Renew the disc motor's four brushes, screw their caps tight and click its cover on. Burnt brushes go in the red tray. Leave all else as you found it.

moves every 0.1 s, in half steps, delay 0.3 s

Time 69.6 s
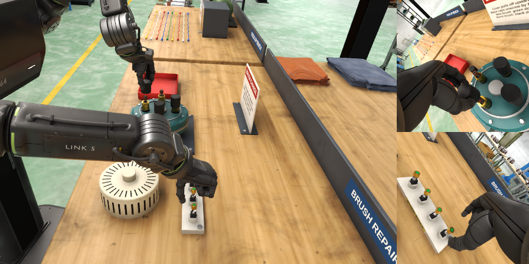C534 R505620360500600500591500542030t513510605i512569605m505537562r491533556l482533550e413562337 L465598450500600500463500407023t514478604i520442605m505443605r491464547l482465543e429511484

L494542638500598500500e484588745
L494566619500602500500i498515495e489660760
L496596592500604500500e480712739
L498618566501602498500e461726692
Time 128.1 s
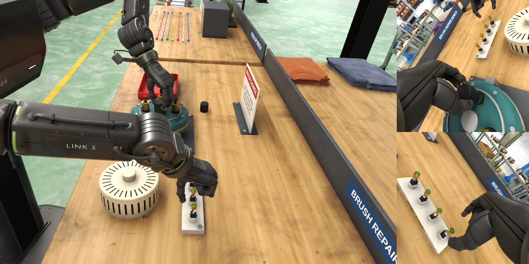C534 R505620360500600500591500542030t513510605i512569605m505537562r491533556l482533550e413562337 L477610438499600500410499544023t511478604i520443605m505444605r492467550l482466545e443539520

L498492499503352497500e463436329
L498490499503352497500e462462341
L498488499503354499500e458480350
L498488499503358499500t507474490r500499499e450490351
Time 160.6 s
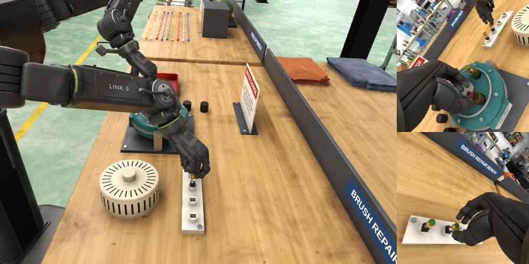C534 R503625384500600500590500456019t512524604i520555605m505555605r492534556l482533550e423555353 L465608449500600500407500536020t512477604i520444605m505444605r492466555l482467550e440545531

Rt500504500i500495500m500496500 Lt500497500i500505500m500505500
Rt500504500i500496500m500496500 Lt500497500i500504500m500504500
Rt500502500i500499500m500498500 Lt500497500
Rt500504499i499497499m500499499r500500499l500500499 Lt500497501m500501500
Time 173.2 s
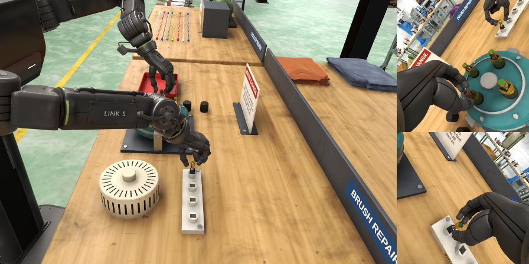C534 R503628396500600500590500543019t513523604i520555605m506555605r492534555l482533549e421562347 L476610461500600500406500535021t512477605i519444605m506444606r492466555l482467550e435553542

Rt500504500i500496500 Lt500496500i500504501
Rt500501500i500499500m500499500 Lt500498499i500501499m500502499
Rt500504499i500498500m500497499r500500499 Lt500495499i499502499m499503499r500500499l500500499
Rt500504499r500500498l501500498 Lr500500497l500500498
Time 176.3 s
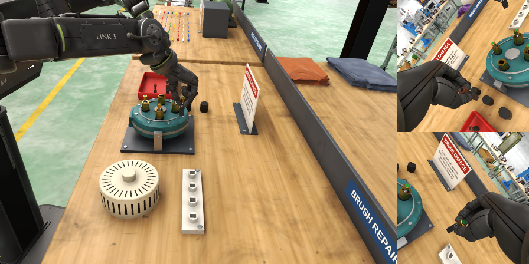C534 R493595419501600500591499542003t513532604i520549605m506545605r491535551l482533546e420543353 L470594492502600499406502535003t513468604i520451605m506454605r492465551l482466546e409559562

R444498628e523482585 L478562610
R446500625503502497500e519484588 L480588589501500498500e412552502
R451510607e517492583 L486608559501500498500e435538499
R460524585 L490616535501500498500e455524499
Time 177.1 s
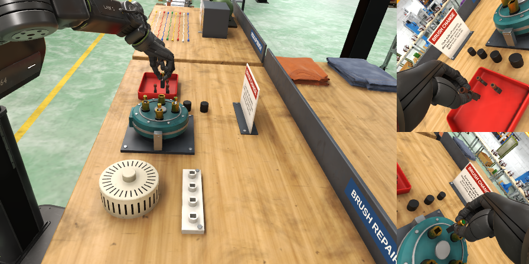C534 R477597459504600502591496541003t513532604i520549605m506545605r491535551l482533546e426536378 L464616524504600498407505535003t513468604i520451605m506454605r492465551l482466546e376578569

hold
hold
hold
hold
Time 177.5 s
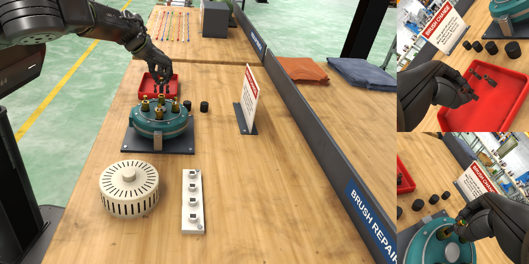C534 R476603461505600502591495541002t513532604i520549605m505545605r491535551l482533546e428538381 L464623525505600498407505535003t513468604i520451605m506454605r492465551l482466546e374578569

L499498497
hold
R497498497 L499498497
L499498497
hold
L499498497
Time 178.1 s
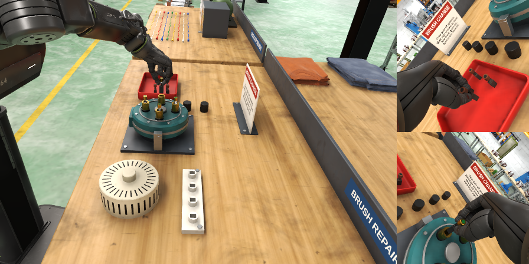C534 R476603461505600502591495541002t513532604i520549605m505544605r491535551l482533546e428538381 L464623525505600498407505535003t513468604i520451605m506454605r492465551l482466546e374578569

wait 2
R499500497503498499500 L498500499
R500502496506494500500 L498504499
R499506493510490502500 L498506499
R499506491512488503500 L497508497
R499506491510490502500 L497510497
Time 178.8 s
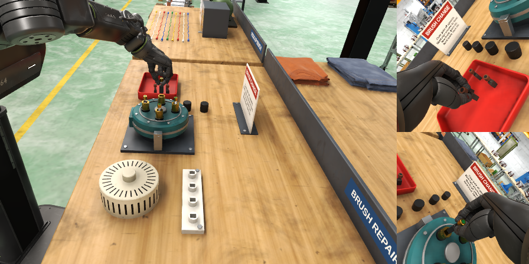C534 R476603461505600502591495541002t513532604i520549605m505544605r491535551l482533546e428538381 L464623525505600498407506535003t513468604i520451605m506454605r492465551l482466546e374578569

R498506495 L496510498
R499506497504498502500 L496510498
R498506499i500497499m501500500 L498510499
R498508499 L498510499
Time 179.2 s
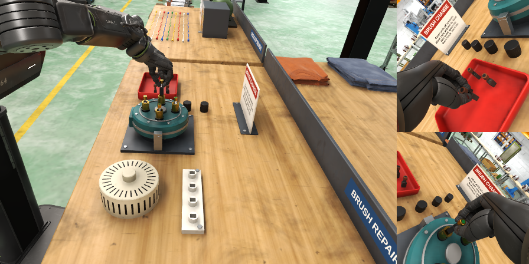C534 R476604460503600508589493546002t513532604i520549605m505544605r491535551l482533546e428541377 L464625524505600498407505536003t513468604i520451605m506454605r492465551l482466546e374578569

R496510498 L498510499
R497510497 L498510499t500496499m500501500
R496512498 L496510498
R496512498 L496510498
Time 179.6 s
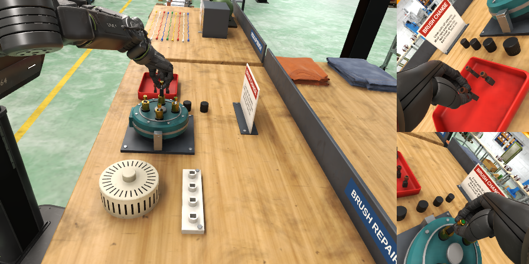C534 R476605460502600509588493547002t513532604i520549605m506545605r491535551l482533546e429542376 L464627525505600498407505536003t513468604i520451605m506454605r492465551l482466546e375578569

R496512498 L496510498t500497499
R498512499 L499508497t500498499i500501500m500501500
R499512497 L499508497l500500501
R499512497 L499510497r500501501
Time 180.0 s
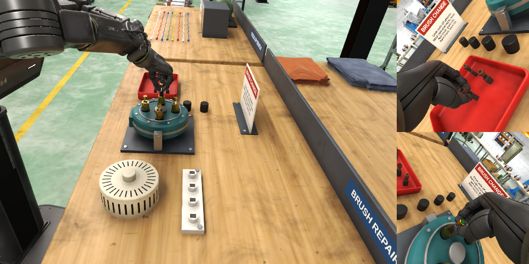C534 R476607460502600509588493547002t512532604i520549605m506545605r491535551l482533546e429543376 L464629525505600498407505535003t513468604i520451605m506454605r492465551l482466546e375578569

R497510497 L498510499t500499500
R496510498 L496508498i500501500m500500499
R496512498 Lt500499500i500499500m500499500r500499499l500500499
R496510498t500501500i499499500 Lt500501500
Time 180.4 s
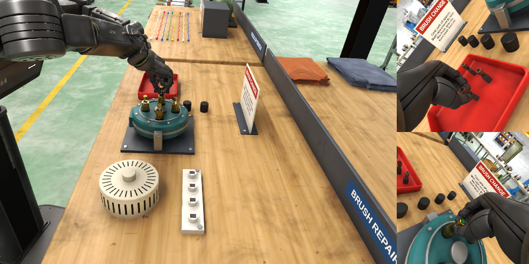C534 R476610460502600509588493547002t512532604i520549605m506545605r491535551l482533546e429545376 L464631524505600498407505535003t513468604i520451605m506454606r492466552l482466547e375577569

Rt501500500i500499500 Lt500502500i500498500m500498501
Rt500499500i500501500m500501500 Lt500503500i500498500m500497500
Rt500498500i500502500m500502500 L498498499t500503500i500497500m500497500
Rt500498500i500503500m500503500 Lt500506500i500495500m500492500r500500501l500500501
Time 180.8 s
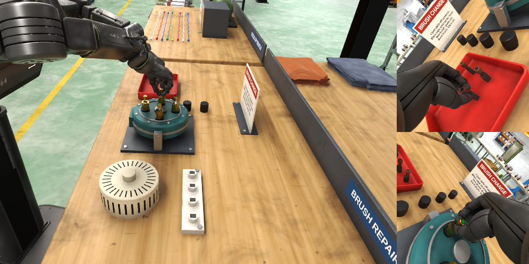C534 R476612460502600509588493547003t512532604i520549606m506545605r491535551l482533546e430546376 L464632524505600498407505535005t513469604i520450606m506453606r492465551l482466546e375577569

Rt500497500i500503500m500504500 Lt500506500i500497500m500493500r500501503
Rt500494500i500505500m500509500r500500502l500500501 Li500498500l500500501
Lr500501503l500500501
Rl500499502 Ll500500501
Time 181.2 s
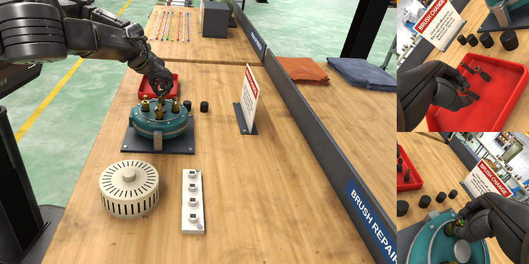C534 R476612460502600509588493547007t513530604i520551606m506547605r491535551l482533546e430546376 L464632525505600498407505535015t512473604i520445606m506447606r492465552l482467547e375577569

Rr500500502l501499502 Ll501501502
Rt500499501l500500501
Rl500500501 Ll500500501
Rt500499500r500500501l500500501 Ll500500501
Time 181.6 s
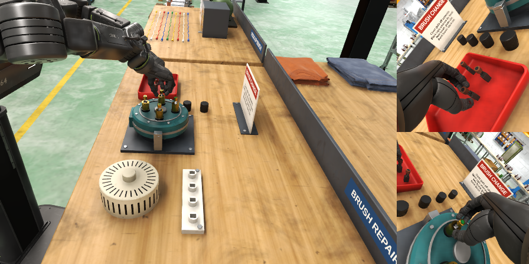C534 R476612460502600509588493547018t512524604i520556606m506555605r491535553l482533548e430546376 L464632525505600498407505535020t512477604i520444606m506444606r492466555l482467548e375577569

L496498498
hold
Rr500499501
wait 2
R498478499e496484505 L498480499t500506500i500495500m500495500
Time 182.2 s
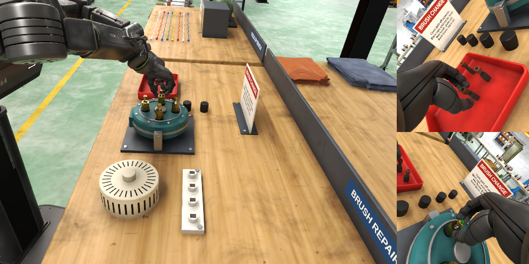C534 R476612460502600509588493547020t512523604i520556606m506555605r491534555l482532549e430546376 L464632525505600498407505535020t512477604i520444606m506444606r492466555l482467550e375577569

R497458497t500497500i500503499m500503500e491472501 L498462499t500510500i500490500m500490500
R495438485t500491500i500508499m500509500 L502450494
R492436466498500499500t500488500i500512500m500513500 L507454488
R489452433 L524468469
R486472399497502501500e467480417 L544484447501500503500
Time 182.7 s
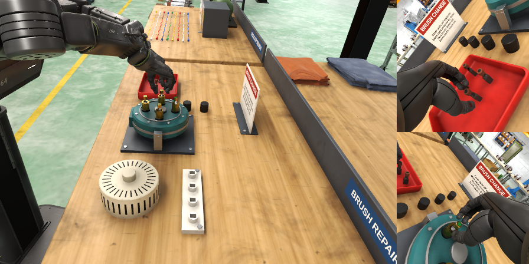C534 R476609460502600509588493547021t512522604i520556605m506556605r491533556l482532550e429544376 L464630525505600498407505535030t512481604i520440606m506439606r492466555l482467550e375578569

R482488371497502503500e456486397 L568494425
R478496354497502503500e445490388 L587498406503500503500
R478500346495502502500e436498384 L595498397503500503500
R474500344495502502500e427504385 L598496391
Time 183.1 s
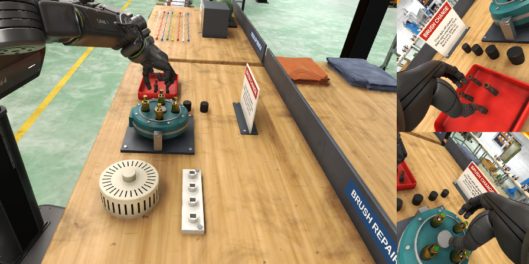C534 R475601451503600508588493546044t512511604i520568605m506569605r491533556l482532550e425539368 L467624521505600498407505535040t512486604i520435606m506434606r492466555l482467550e380575570

R474500344495504502500e420510391 L594496394501500503500
R474500344495504502500e415516397 L587498402
R474500344495502502500e409518406 L570498421499500502500
R476502345495502502500 L550500443
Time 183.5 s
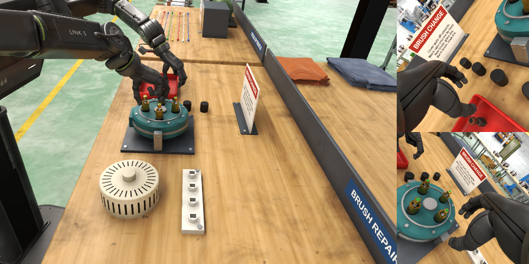C534 R472600423502600506589495545045t512510604i520568605m506569605r491533556l482532550e415538348 L485624503502600500407502536040t512487604i520434606m506434606r492466555l482467550e406565564

R476506349495502502500 L527508466500500500500
R478516361494504504500 L511516485
R481538390 L502516496
R487562423495502502500
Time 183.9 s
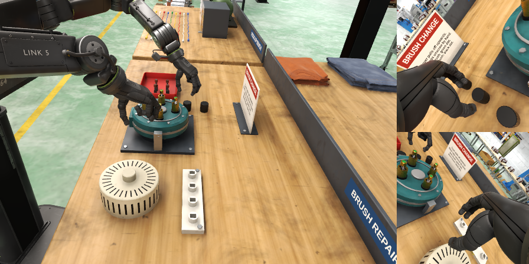C534 R468600398502600504590497544046t512510604i520568605m506569605r491533556l482532550e400541332 L496624491500600500407500536040t512487604i520434606m506434606r492466555l482467550e424559553

R492570458495502502500e490526487
R495562481
R498540495
hold
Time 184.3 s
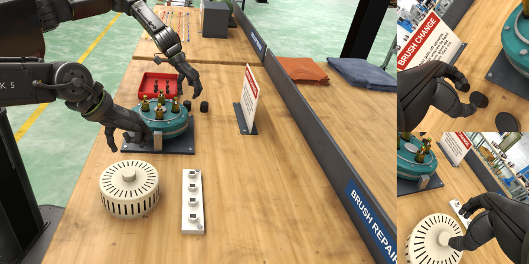C534 R466605381500600502591499542046t512510604i520568605m506569605r491533556l482532550e389548322 L497626489500600500407500536040t512487604i520434606m506434606r492466555l482467550e427559551

hold
hold
hold
hold
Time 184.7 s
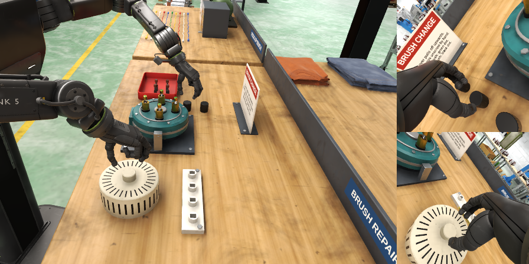C534 R466614379500600500591500542046t512510604i520568605m506569605r491533556l482532550e389550322 L497627490500600500407500536040t512487604i520434606m506434606r492466555l482467550e427559551

hold
R497500501 L499500502
R497500503
hold
R497498501
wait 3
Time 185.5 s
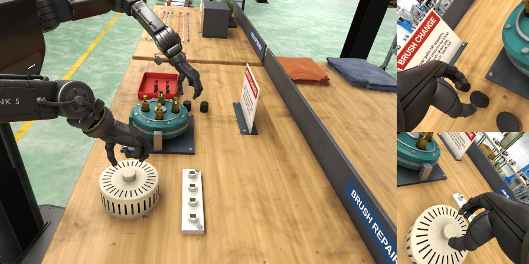C534 R466614379500600500591500542046t512510604i520568605m506569605r491533556l482532550e389550322 L498627490500600500407500536040t512487604i520434606m506434606r492466555l482467550e427559551

L498500499500510500500
L496502498500520500500
L496506498500530500500
L496508498500534500500
L496510498500536500500
L496514498500534500500
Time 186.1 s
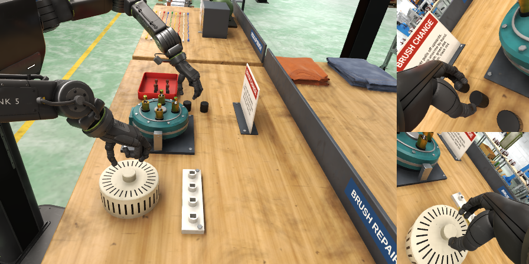C534 R466614379500600500591500542046t512510604i520568605m506569605r491533556l482532550e389550322 L498627490500600500409500542040t512487604i520434606m506434606r492466555l482467550e427559551

L496526498500524500500
L496538498
L496540500
L497534501t500497500i500503500m500504500e506518496
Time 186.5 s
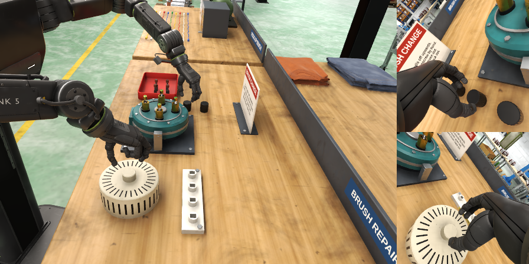C534 R466614379500600500591500542046t512510604i520568605m506569605r491533556l482532550e389550322 L497629489500600500419500559040t512487604i520434606m506434606r492466555l482467550e426560551

L497522501t500495500i500506500m500506500e503516499
Lt500495500m500506500
Lt500496500i500506500m500506500
Lt500496500i500506500m500506500
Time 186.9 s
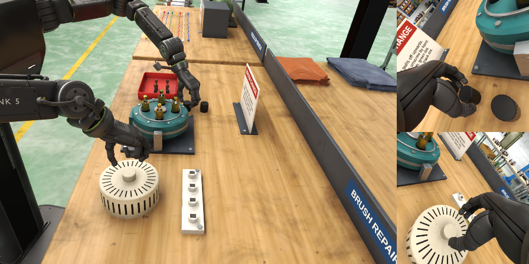C534 R466614379500600500591500542046t512510604i520568605m506569605r491533556l482532550e389550322 L497636489500600500421500562037t512485604i520436606m506436606r492466555l482467550e428563550

Lt500496500i500506500m500506500
Lt500501500m500501499
Lt501490498i499505499m499505498r500500499l500500499
Lt502479494i498508497m499509496r500500498l500500498
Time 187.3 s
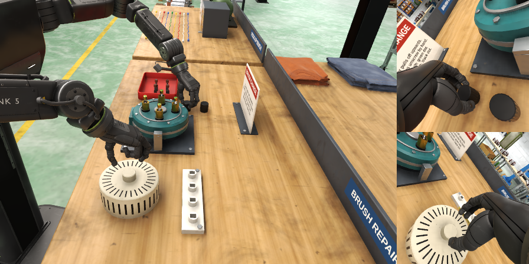C534 R466614379500600500591500542046t512510604i520568605m506569605r491533556l482532550e389550322 L497637489500600500421500561026t512481605i520443606m506443606r492466555l482467550e428564550

L498486499500494500500t503475492i498510496m499511496r500500497l501500498
L498466499500486500500t502477493l501500498
L498432499500472500500t502477493i499512497m500512496r500500498l501499498
L496396498501454498500r500500498
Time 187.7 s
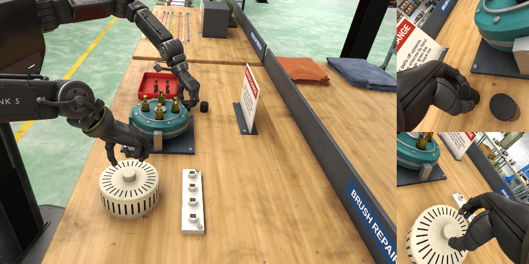C534 R466614379500600500591500542046t512510604i520568605m506569605r491533556l482532550e389550322 L497637490500600500421500561024t513480604i520445606m505444605r492466554l482467549e428564551

L493366491501434498500t502475492i498513496m500513495r500500498l500500498
L490350478500418500500t502473490i497514495m500514494r500500498l500500498e505444487
L482352456500406500500r500500498e530432460
L473368426500400500500r500500498l500500498e553410425
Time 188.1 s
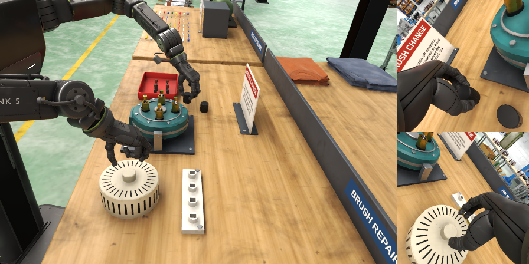C534 R466614379500600500591500542046t512510604i520568605m506569605r491533556l482532550e389550322 L497625489500600500411500546023t513480604i521445606m505444606r492466551l483467546e426562552

L459396396501398498500r500499498l500499498e570386380
L450426371503402499500e568356331
L441454356503406499500e549342289
L439476351503410499500e521350257
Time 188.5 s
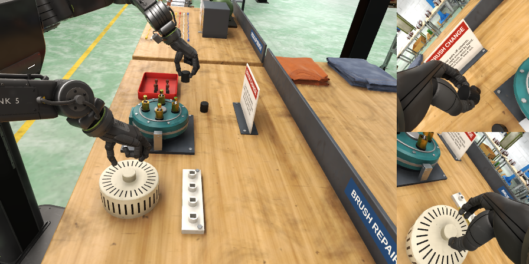C534 R466614379500600500591500542046t512510604i520568605m506569605r491533556l482532550e389550322 L494602482499600499400499496023t512480604i520445605m506444606r492467549l482467544e429552547

L437488355503416499500r499499499l500499500e494380250
R497498501 L441496361501422498500e474418262
L449512383500430500500e468460291
L464536415500436500500e478496335
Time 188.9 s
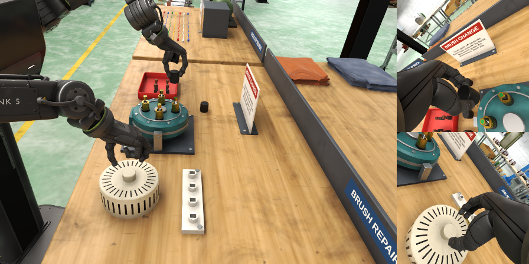C534 R466614379499600500591500542046t512510604i520568605m506569605r491533556l482532550e389550322 L487595461499600499413499451023t512480604i520445605m506444606r492466548l482466543e438528517

L478554450500446500500e493522382
L488560478498458499500e507534425
L494550493498472499500e511532457
L496530500
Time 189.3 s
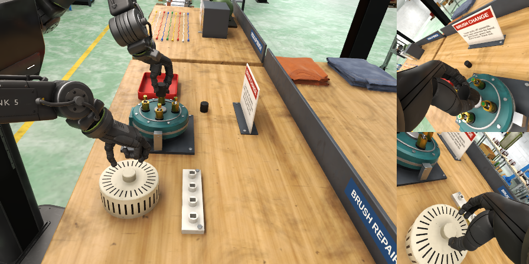C534 R466614378500600500591500542046t512510604i520568605m506569605r491533556l482532550e389550322 L478598439500600500445500416023t512480604i520445605m506444606r491465547l482465543e434517481

L497512503500494500500
L497502503
hold
hold
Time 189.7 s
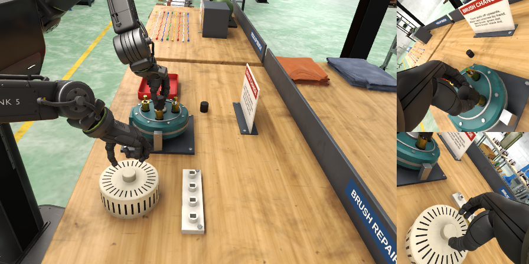C534 R466614379500600500591500542046t512510604i520568605m506569605r491533556l482532550e389550322 L477606437500600500459500409023t512480604i520445605m506444606r491465547l482465543e435522472

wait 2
L498498504
L498498506
hold
L498500504
hold
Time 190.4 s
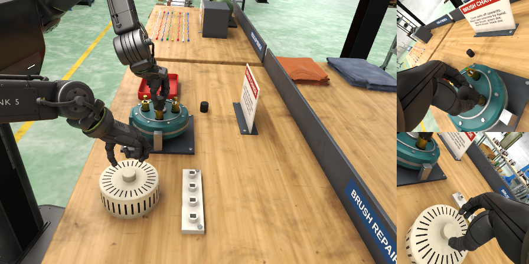C534 R466614379500600500591500542046t512510604i520568605m506569605r491533556l482532550e389550322 L477606437500600500460500409023t512480604i520445605m506444606r491465547l482465543e435522471

hold
L498500504
L500504506
L500508506
L500512504
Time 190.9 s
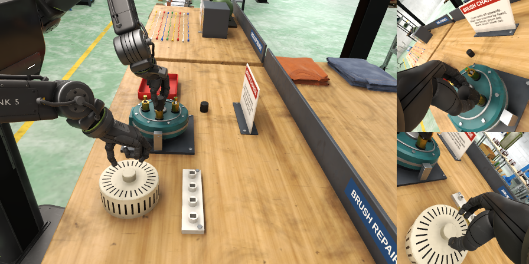C534 R466614379500600500591500542046t512510604i520568605m506569605r491533556l482532550e389550322 L477606437500600500460500409023t512480604i520445605m506444606r491465547l482465543e435522471

L498512504e512516503
L499512502
L498512504
L498512504
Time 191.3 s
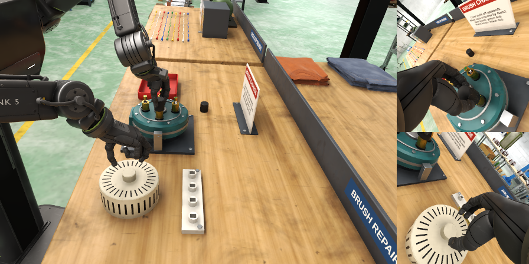C534 R466614379500600500591500542046t512510604i520568605m506569605r491533556l482532550e389550322 L477608438500600500460500409023t512480604i520445605m506444606r491465547l482465543e436523472

L497510503
Li499512496r500499500
L498498504
hold
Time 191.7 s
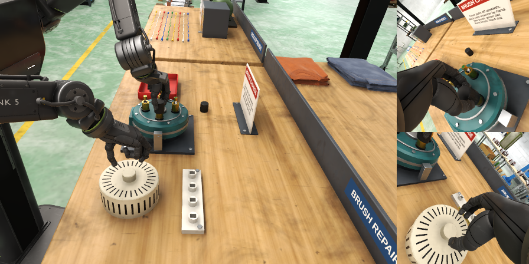C534 R466614379500600500591500542046t512510604i520568605m506569605r491533556l482532550e389550322 L477609438500600500460500409023t512480604i520445605m506445605r491465547l482465543e437524472

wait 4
L497500503
L495500502500508500500
L495500502500546500500e503490525
L495500502500590500500
L495502502499626502500e511486593
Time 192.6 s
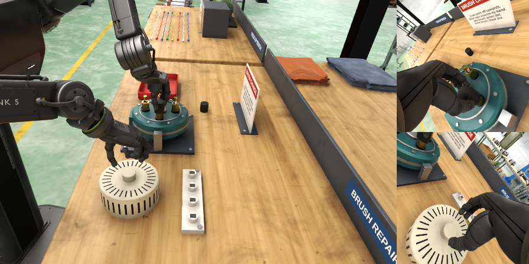C534 R466614379500600500591500542046t512510604i520568605m506569605r491533556l482532550e389550322 L477609438500600500460500409023t512480604i521446605m506445605r491464547l482465543e437524472

L495502502499640502500e524506625
L495502502499646502500e535536655
L495502502498646499500e534560668
L495500502498646499500e525578669
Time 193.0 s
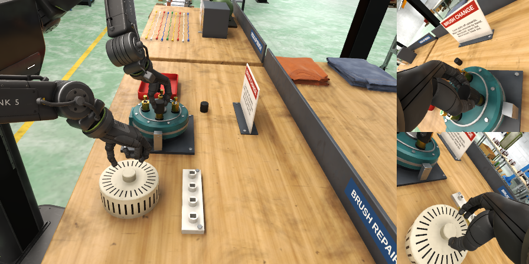C534 R466614379500600500591500542046t512510604i520568605m506569605r491533556l482532550e389550322 L477609438500600500428500431023t513480604i521445605m506445605r491464547l482465543e437521479

L495500502498646499500
L495502502498642499500e501572626
L494502504498638499500
L496502505498630499500t503475491i497514495m498515494
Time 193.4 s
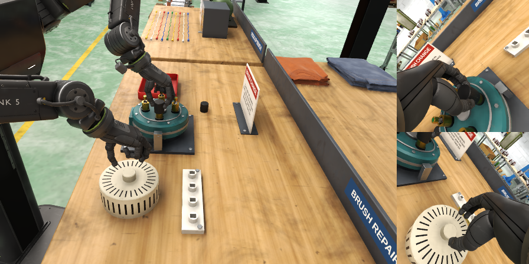C534 R466614379500600500591500542046t512510604i520568605m506569605r491533556l482532550e389550322 L477609438499600501400499507023t513479604i521444605m506444605r491464547l482465543e442528505

L498502506498622499500
L498502504498618499500
L498502504497626501500
L498502504497636503500
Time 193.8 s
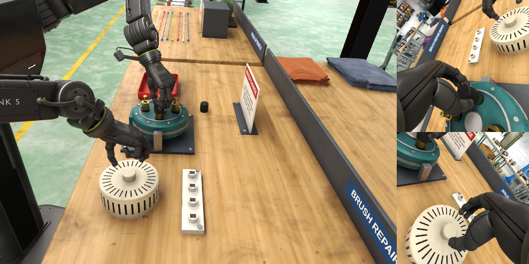C534 R466614379500600500591500542046t512510604i520568605m506569605r491533556l482532550e389550322 L477610438499600502435498576023t512478604i521444606m506442606r491464547l482465543e442538522

L498502504496644505500e541588443
L497502503496634505500t501484495i499510497m500510496
L497500503497592503500t500496499i500503499m500502499
L497500503497548501500t500501500i500499500m500499500
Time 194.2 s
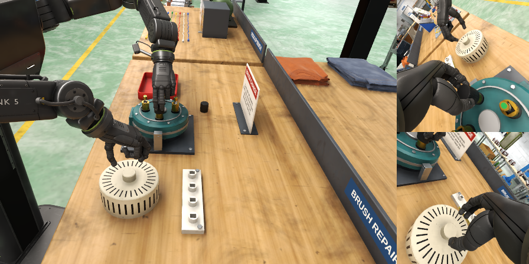C534 R466614379500600500591500542046t512510604i520568605m506569605r491533556l482532550e389550322 L477609438501600502500498600022t514478604i520444605m504443605r491464547l482465543e445552525

Lt499501500i500498500m500498500
L497500503500492500500t499501500i500498500m500498500
L497500503500446500500t499502500i500498500m500498500e485482537
L499500502500402500500t500505500i500495500m500495500r500500501l500500501
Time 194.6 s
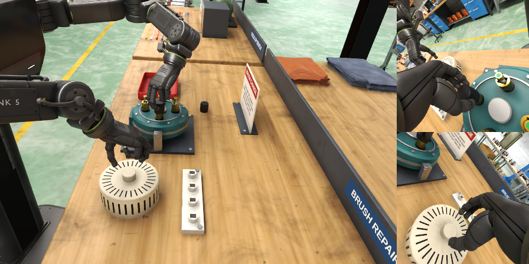C534 R466614379500600500591500542046t512510604i520568605m506569605r491533556l482532550e389550322 L477610438500600500556500583025t514480604i521443605m504443605r491464547l482465543e450560516

L498498504500370500500t499504500i499496500m501495500r500501504l500500503
L497498503498362499500m501497500r500501503l500501503e463412543
L496496500496370498500t499500500r500501505l501503503
L494496500496382498500r500501504l501502503e473396487
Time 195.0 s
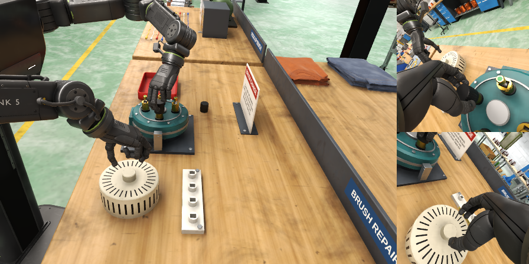C534 R466614379500600500591500542046t512510604i520568605m506569605r491533556l482532550e389550322 L477610438501600501536499593031t514482604i521439605m504439605r491464548l482465543e448557520

L494496500497386501500r500501504l500501503e488442482
L496496498496378500500r500500502
L501496498496368498500r500500501
L503496499498358495500l501500501
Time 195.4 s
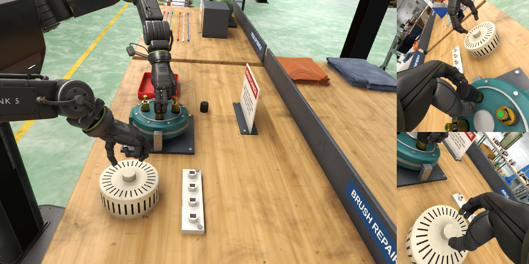C534 R466614379500600500591500542046t512510604i520568605m506569605r491533556l482532550e389550322 L477610438500600502462498593036t513485604i520437605m505436605r492466553l482467547e442542524

L501496498498354495500e521474394
L499496497500354496500e508448362
L498496499502354496500e489430339
L499496502503354499500e477436332
